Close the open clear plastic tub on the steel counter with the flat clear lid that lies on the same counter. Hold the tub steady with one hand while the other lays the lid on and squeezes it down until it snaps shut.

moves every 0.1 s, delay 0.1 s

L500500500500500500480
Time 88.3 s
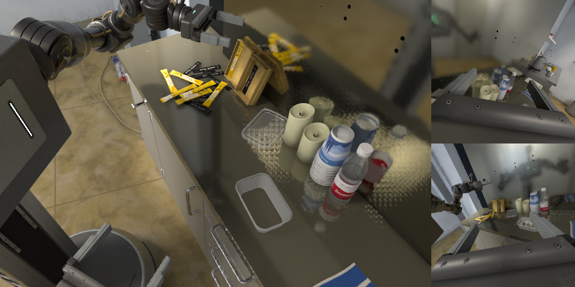C550 R469628304545507589589505455110e397657209 L514610435594507468468493405110e416645491

L503505501501500502500
L509513502501499505500
L517525504502499509500
L523534507504498512500
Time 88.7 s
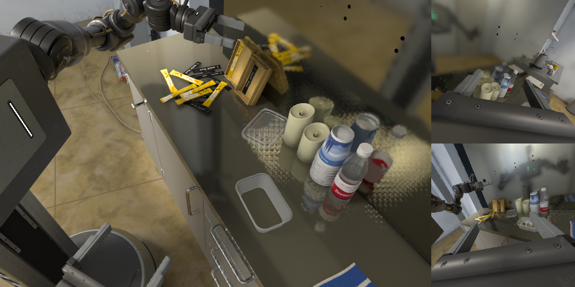C550 R469628304545507589589505455110e397657209 L517613435594512468469493405090e417644491

L525541507505498515500
L524544506505497516500
L521546503505497517500
L516545500505498517500
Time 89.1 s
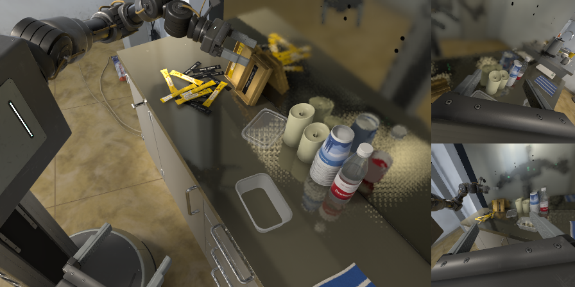C550 R469628305545507589589505455110e397657209 L526628438591530472473493404090e422637494

L513545498505498518500
L512545498505498518500e526437506
L512542500505497517500
L511539503505497515500e536402490
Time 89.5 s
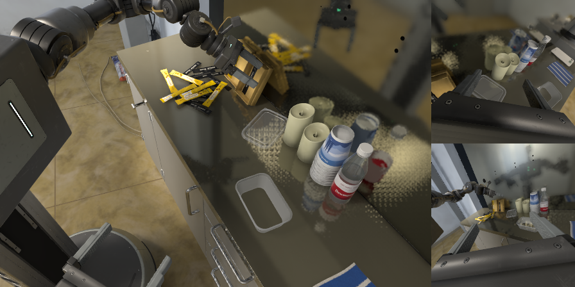C550 R469628305545507589589505455110e397657209 L533649437580556478478493403090e431618497

L512537504505497514500e543417477
L514541500504498516500e553440464
L518543500504498517500e557457457
L519545502505498517500e556474454
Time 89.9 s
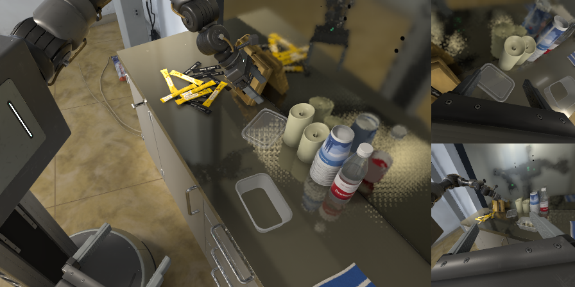C550 R469628304545507589589505455110e397657209 L537662439569570485483495402090e448585489

L518544502505498517500
L515539502504498515500
L512533501504498513500
L509525502503499510500
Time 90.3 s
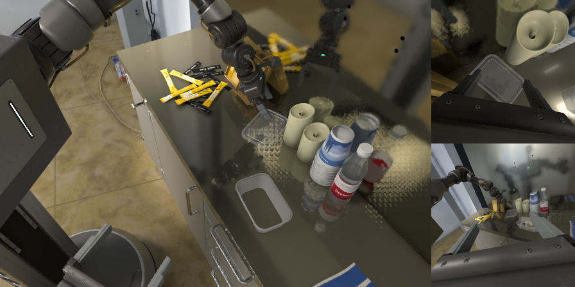C550 R469629304545507589589505455110e397657209 L545682439549587492487498401090e469579470

L506516501502499507500
L503507501
hold
hold
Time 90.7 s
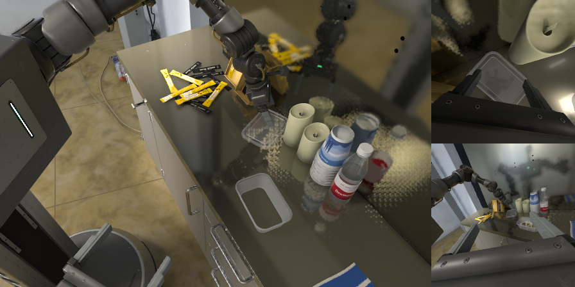C550 R469629304545507589589505455110e397657209 L548688440542591495488500401090e477581462

L499500501
hold
hold
L500499500
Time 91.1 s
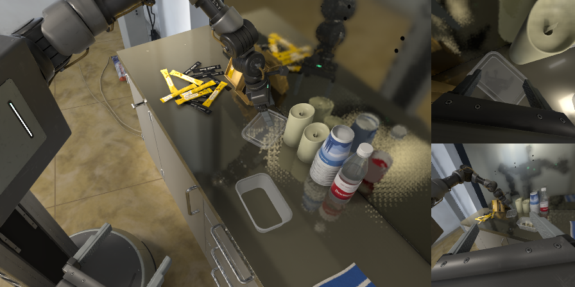C550 R469628304545507589589505455110e397657209 L547688440542591495488500401090e477581462

R499501500
R499503500e500504500 Le499501501
R500506500e500507500 Le498503501
R500509500e501509500 Le497504502
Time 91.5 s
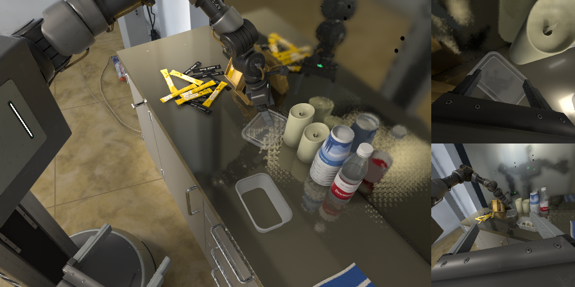C550 R469629304545507589589505455110e397657209 L547688440542591495488500401090e477581462

R500511500e500510499 Le496504502
R500513500e500513499 L500499500e496505502
R500515499e500515500 Le495505502
R500516499e500518500 Le495506502
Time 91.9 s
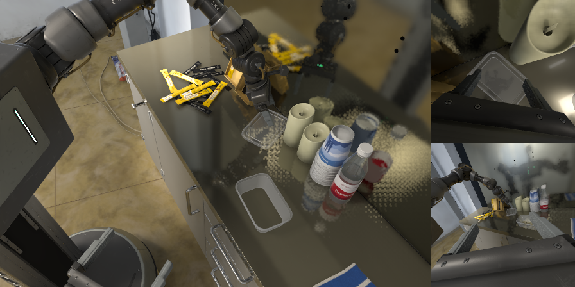C550 R469634304545507589589505455110e397662209 L547688440542591495488500401090e475583463

R500518500e500519500 Le494507502
R500520501e500520500 Le494508502
R500521500e500521500 Le494508502
R500523500e499522500 Le493509501
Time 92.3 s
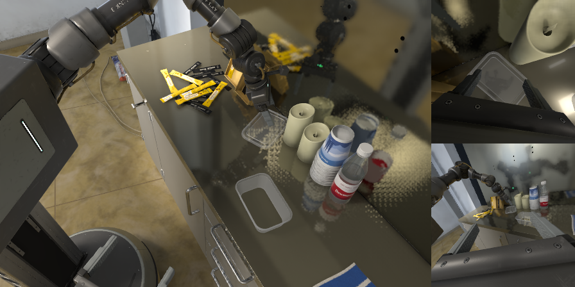C550 R469642304545507589589505455110e397669209 L547688440542591495488500401090e473586464

R500523500e499523500 Le493509501
R500524500e499523500 Le493509501
R500523500e499523500 Le493510500
R499523500e499523500 Le493510500
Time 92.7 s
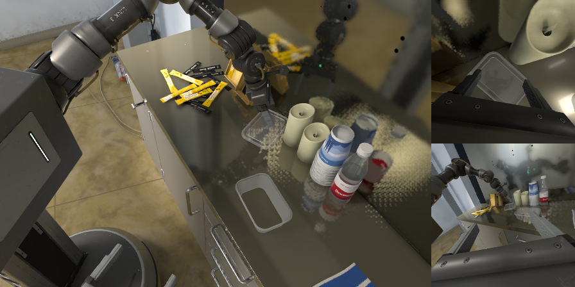C550 R469652304545507589589505455110e397678209 L548688440542590495488500401090e470590465

R499523500e499523500 Le493510500
R500523500e500523500 Le493511500
R500522500e501522500 Le493511499
R500520500e501521499 L500500500e494511499
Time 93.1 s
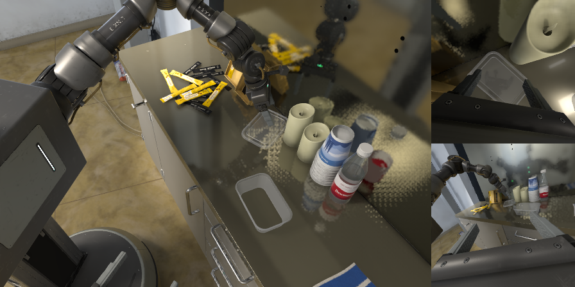C550 R469661304545507589589505455110e396688209 L547688440542591495488500401090e467594465

R500518500e502520499 Le494511499
R500517500e502519499 Le494511499
R500515500e502517500 Le495509498
R500513500e500514500 Le496507498
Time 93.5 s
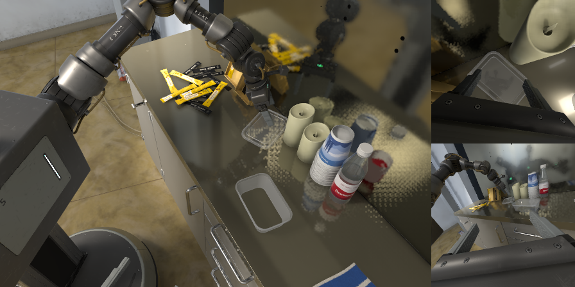C550 R469668304545507589589505455110e397696209 L547688440542591495488500401090e465599464

R500510500e500511500 Le498506499
R499509500e499508500 L500501500
R500507500e499506500 L500501500
R500504500e500504500
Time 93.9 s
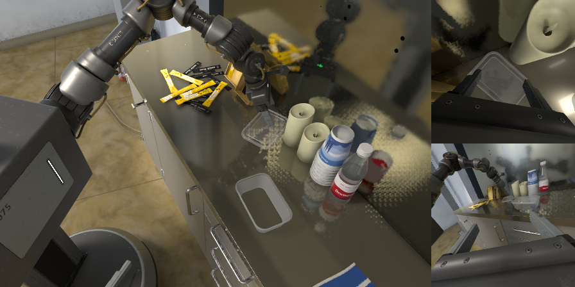C550 R469673304545507589589505455110e397701209 L547688440542591495488500401090e463601464

hold
hold
hold
Re498495496
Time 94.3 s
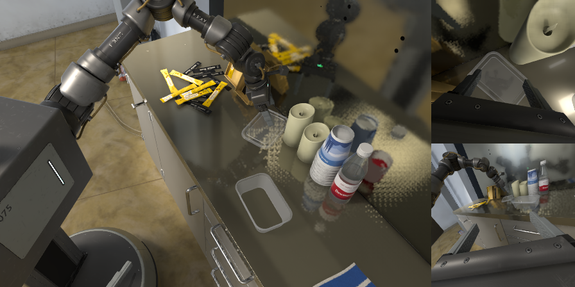C550 R469673304545507589589505455110e397702209 L547688440542591495488500401090e463602464

Re497486489
Re495478483
Re496474482
Re497474484
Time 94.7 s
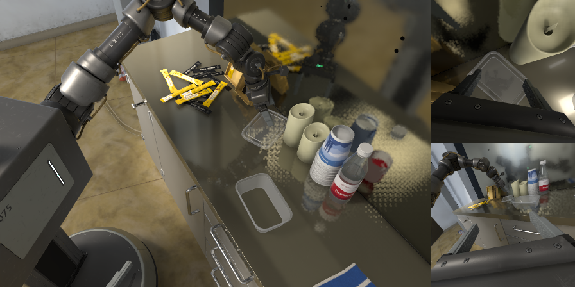C550 R469673305545507589589505455110e396697205 L547688440542591495488500401090e463602464

Re498475486
Re499475487
R500500500500500500460e500476489
R500502505502501502460e503488496 L498506499500503500500
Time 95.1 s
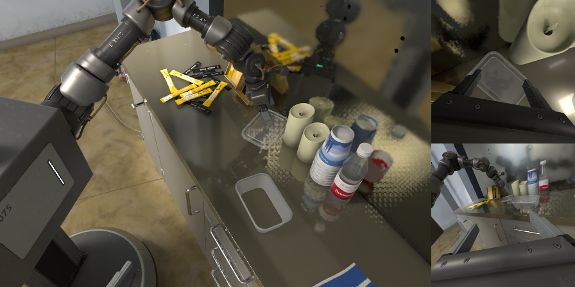C550 R469673304545507589589505455110e396687199 L547688440542591495488500401090e463602464

R501505512504501505460e507503504 L496514497500506499500
R502509521507502509460e512517512 L494523497500508498500
R504511528509503511460e516524518 L494526496499509497500
R504514533511504513460e518530523 L494525497499507498500
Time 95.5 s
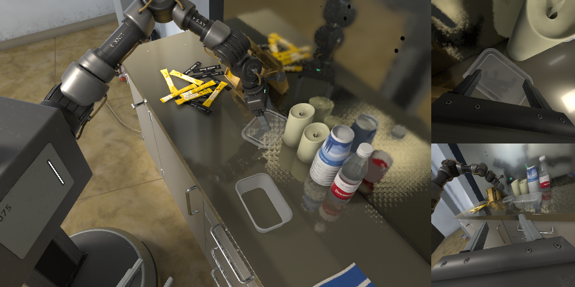C550 R470676310546505588587516453059e398686200 L546694439543590491480500402090e463604466

R504514534512505514500 L496519498500505499500
R502514534512505514500 L498515499
R500512534512505514500 L500513499
R498512535512504514500 L500509500
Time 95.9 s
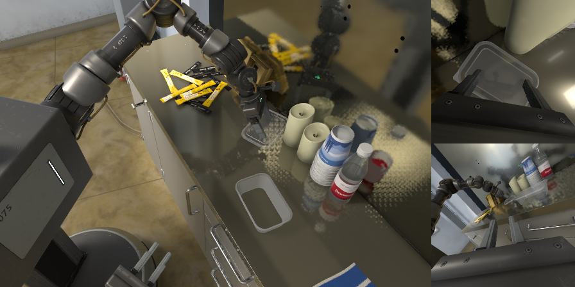C550 R471681322551500586580537453026e405699210 L544701438544589488474500403090e464609469

R498512536512504515500
R498512536512504515500 L494506497500498501500
R497512536512505514500 L487506492500495502500
R496511535512505514500 L478506486500492503500
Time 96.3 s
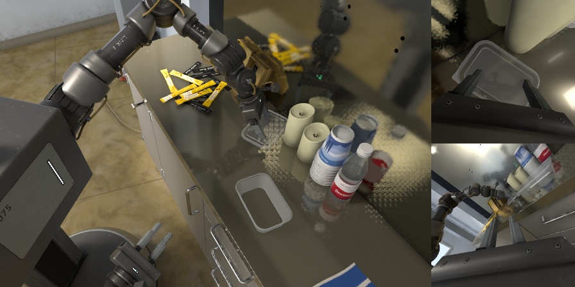C550 R470686339557497582565563458026e408713225 L543702437545589489475500403090e464610469

R497512535512504514500 L473506483501490503500
R498512535512504515500 L472506482501488504500
R499513535511505515500e488528551 L473506483500486504500
R498512535511505515500 L473506483500485505500
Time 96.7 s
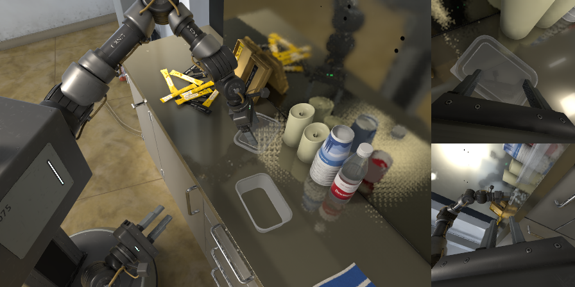C550 R469690351562495579551579465026e405727245 L535702432544590495488500401090e463606468

R498512534512504514500 L473506484500485505500
R499513534512504514500 L472506484500485505500
R500513534512505514500 L472506484500485505500
R500513535512505515500 L472506483499485505500e510494481
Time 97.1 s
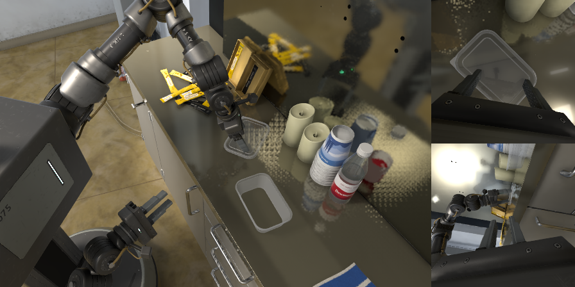C550 R468696367568496573529593478026e398737266 L524702424540592504511500401090e466601461

R499513535512504514500 L472506483499485505500e511499484
R499513533511504513500 L473506483499485504500e512503486
R500512530510504512500 L473506484499485504500e513504486
R500509523507503510500e488499530 L473506484499485505500e513505486
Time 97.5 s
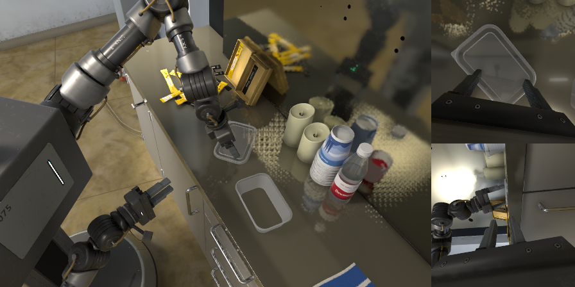C550 R468701381573498568509599493026e388741288 L513702418535593511531500405090e469599454

R500506516505502507500e496498518 L472506483498485505500e513505485
R500504508503501504500e500499508 L472506483498485504500e511502482
R500502503e500500503 L472506483498485504500e511501481
Re501500501 L472506483498485504500e512504483
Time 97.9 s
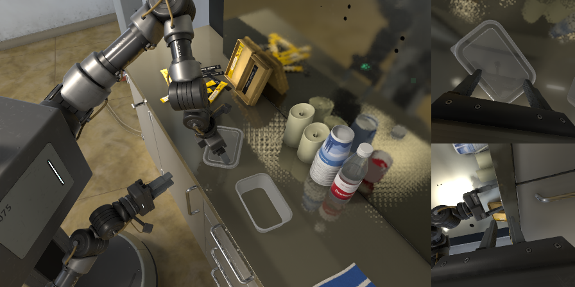C550 R467704387575500567500600500026e385740296 L503702411528594516549500413090e474599447

L473506484498486504500e511503483
L476506485497487503500
L480506487498489503500
L483506489498491503500
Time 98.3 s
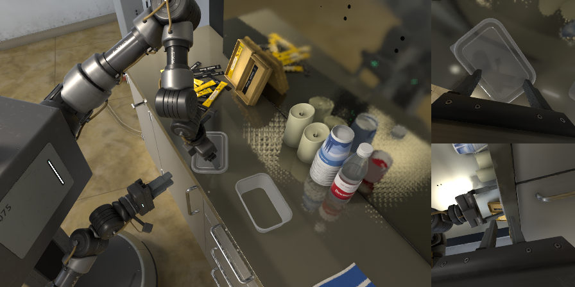C550 R467704387575500567500600500026e385740296 L494702406523596518563500422090e477598440

L488506492498493502500e506506494
L492506495e505508499
L496506498499498501500
hold
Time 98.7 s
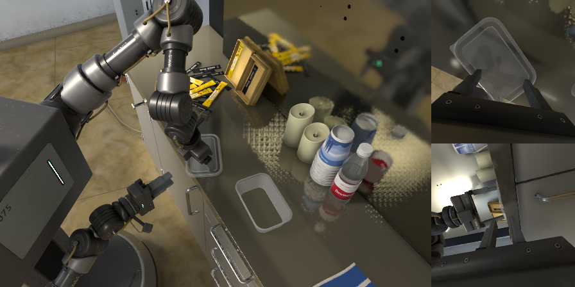C550 R467704387575500567500600500026e385740296 L490703402519596519570500428090e478598436

hold
hold
L499497500
L500490501499501501500
L502489505500506500500
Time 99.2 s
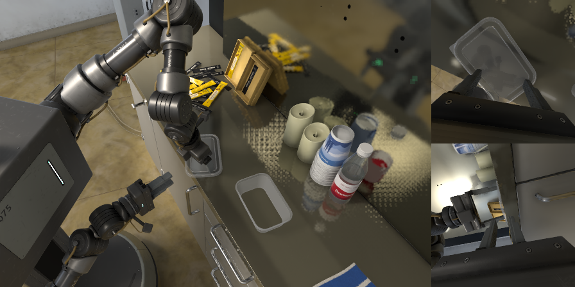C550 R467704387575500567500600500026e385741296 L489702402519596519570500429090e478598437

L503493508501511499500
L505498510501515498500
L506500511501517498500
L506500511501518498500
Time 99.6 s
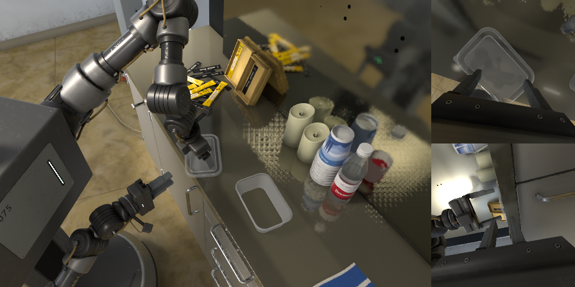C550 R467703387575500567500600500026e385741297 L490699405522596517560500420090e475597442

L505500511501517498500
L505500509501515499500
L504501508501513499500e495511520
L503503505500509499500
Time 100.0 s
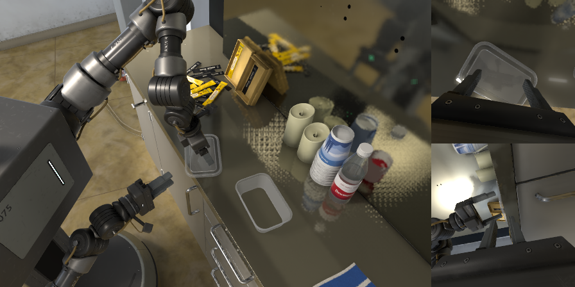C550 R467704387575500567500600500026e385740296 L492699409527595512541500409090e472600451

L501507503500505499500
L501510501
L500511500
L500508500
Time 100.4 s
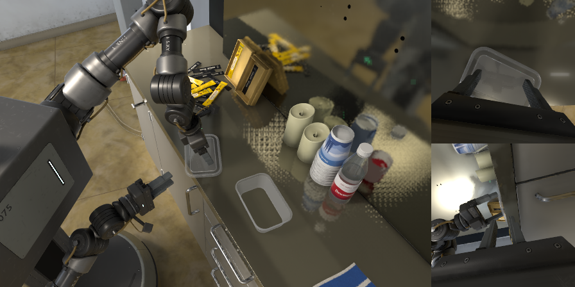C550 R467704387575500567500600500026e385740296 L493701411529595509531500405090e472603455

hold
L499506498500497501500
L497506496500495501500
R501500500 L496506494499493502500
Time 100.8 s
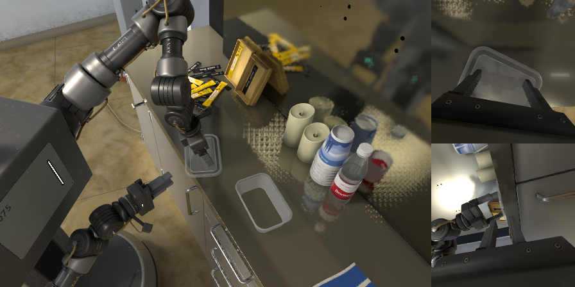C550 R467704387575500567500600500026e385740296 L493702411530595510532500405090e473603454

L496506494499492502500
L495506493499491502500
L495506493499491502500
L495506492499491502500
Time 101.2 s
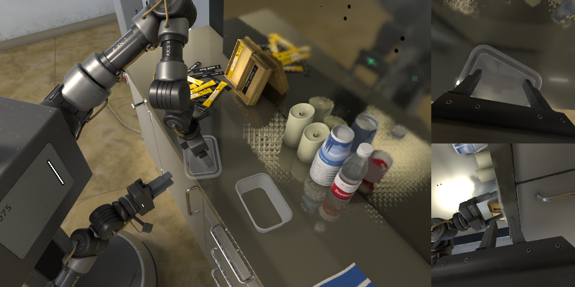C550 R467704387575500567500600500026e385740297 L492702409528595513541500409090e474601449

L495506493499490502500
L495506492499490501500
L495506492499491502500
L495506492499491502500
